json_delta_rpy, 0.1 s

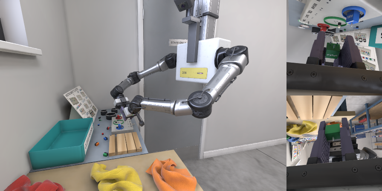R 506 -210 987, 0 71 -71, -100 0 0, 23. L 507 -185 962, -1 -71 -71, 100 -1 0, 33. Base. Camera 900 532 1292, -58 -79 -22, -81 59 -1

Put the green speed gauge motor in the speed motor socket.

{"right": {"position": {"x": 0.1, "y": -0.9, "z": -0.5}, "rotation": {"roll": -0.5, "pitch": -0.5, "yaw": 0.6}, "grip": 0.00}, "left": {"position": {"x": 0.2, "y": 1.0, "z": -0.1}}}
